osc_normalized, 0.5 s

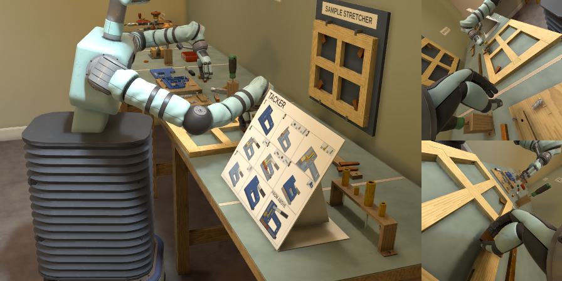R 549 -32 31, 3 4 -100, -31 95 3, 16, tips 13 24 104, 18 53 105, 4 51 105. L 408 339 123, 0 0 -100, -50 87 -1, 13, tips 13 -26 105, 18 -52 105, 4 -52 105. Base. Camera 374 -1782 693, 3 93 -37, 100 -3 0

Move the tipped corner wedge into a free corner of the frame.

[0.002, -0.002, 0.014, -0.060, 0.150, -0.001, 0.97, 0.000, 0.000, 0.000, 0.002, 0.000, 0.000, 0.000, 0.000, 0.000, 0.000, 0.000, 0.000, 0.000, 0.000, 0.000, 0.68, 0.000, 0.000, 0.000, 0.000, 0.000, 0.000, 0.000, 0.000, 0.000, 0.000, 0.000, 0.000]
